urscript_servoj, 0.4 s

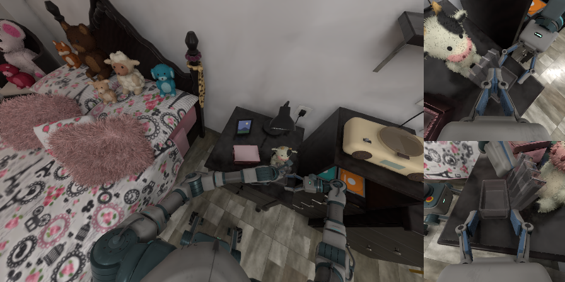R joints 45 37 -12 58 -81 99 -96, 551 -321 637, 0 88 -48, 100 0 0, 66. L joints 64 -8 -66 77 -153 57 20, 569 -265 706, 47 -61 -64, -79 -61 -1, 0. Torso joints 173. Base. Head 18 58. Camera 205 16 1454, 50 16 -85, 30 -95 0
servoj([0.7918, 0.6499, -0.2113, 1.0120, -1.4194, 1.7209, -1.6776]) # right
rq_move(80) # right
servoj([1.1221, -0.1420, -1.1483, 1.3450, -2.6716, 0.9872, 0.3575]) # left
rq_move(255) # left
set_torso([0.173])
set_base([0.000, 0.000, 0.0000])
set_head([0.3096, 1.0130])

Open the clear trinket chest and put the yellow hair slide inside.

servoj([0.7902, 0.6843, -0.2006, 0.9991, -1.3998, 1.7505, -1.6943]) # right
servoj([1.1376, -0.1111, -1.1234, 1.5354, -2.6827, 1.1559, 0.4378]) # left
set_base([0.000, 0.000, 0.0001])
